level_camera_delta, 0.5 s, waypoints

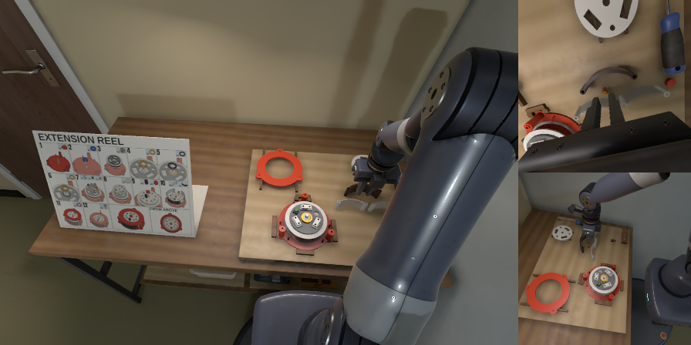R 319 631 431, 0 100 0, 100 0 -9, 17. Base. Camera 1511, 0 78 62, 100 0 0

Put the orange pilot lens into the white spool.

R500538500500500500500 B500500500
